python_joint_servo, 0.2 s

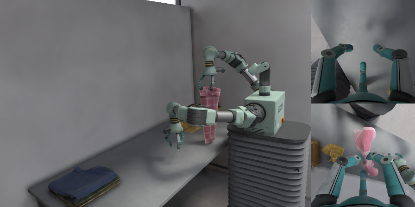R joints 141 2 -94 75 -84 125 131, 358 61 1200, 0 0 -100, 15 99 0, 34, tips 0 -4 144, 10 8 146, -50 29 147. L joints 122 65 -122 108 -110 101 27, 437 391 894, 0 0 -100, 94 34 0, 56, tips 0 36 147, 31 -18 146, -31 -18 147. Torso joints 254. Base. Camera -325 1475 1492, 62 -75 -24, -78 -62 -8
right.servo_j([2.465, 0.035, -1.637, 1.312, -1.460, 2.183, 2.286])
right.gripper.move(0.034)
right.move_thumb(0.000, -0.004, 0.144)
right.move_index(0.010, 0.008, 0.146)
right.move_middle(-0.050, 0.029, 0.147)
left.servo_j([2.121, 1.140, -2.124, 1.884, -1.921, 1.760, 0.477])
left.gripper.move(0.056)
left.move_thumb(0.000, 0.036, 0.147)
left.move_index(0.031, -0.018, 0.146)
left.move_middle(-0.031, -0.018, 0.147)
torso.move(0.254)
base.move(0.000, 0.000, 0.000)

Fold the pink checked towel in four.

right.servo_j([2.453, 0.044, -1.641, 1.323, -1.465, 2.171, 2.289])
right.gripper.move(0.019)
right.move_thumb(0.000, 0.003, 0.141)
right.move_index(-0.002, -0.001, 0.138)
